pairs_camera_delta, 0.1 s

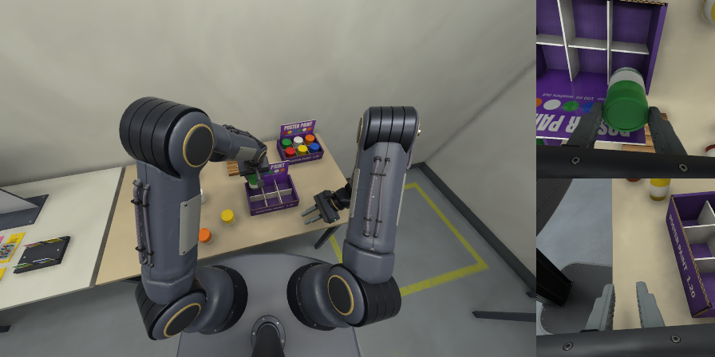R 153 161 728, -73 53 44, -24 -80 55, 24. L -60 -13 758, -6 34 94, -97 19 -13, 51. Base. Head -1 55. Camera 788, 0 -57 -82

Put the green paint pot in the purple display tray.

R: position x=+0 y=+0 z=+0 | L: position x=+0 y=+3 z=+5 grip=-10 | base forward=+0 left=+0 turn_left=+0.0
